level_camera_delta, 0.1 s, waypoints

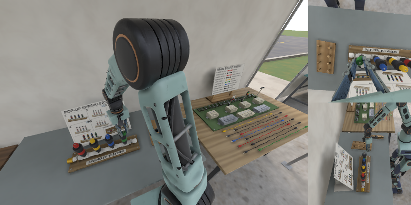R -188 537 385, 0 100 0, -77 0 -64, 24. Base. Camera 754, 0 62 78, 100 0 0

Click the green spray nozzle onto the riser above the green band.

R478490522500500500491 B500500500
